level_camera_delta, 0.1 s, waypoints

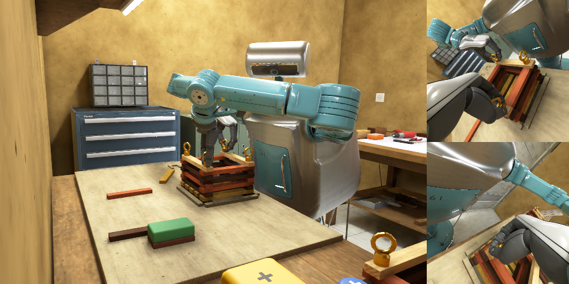R 44 199 1020, 0 100 0, 74 0 -67, 1, tips 18 39 122, 21 49 122, 4 61 125. L -11 200 829, 0 100 1, 7 1 -100, 8, tips 15 -34 124, 22 -56 125, 4 -58 125. Base. Camera 338, 0 18 98, 100 -1 0

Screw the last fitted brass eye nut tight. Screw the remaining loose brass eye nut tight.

R498500495499548501499t499514494i499494498m501488495 L501499500499548500492t500485495i499510496m500506497 B500500500
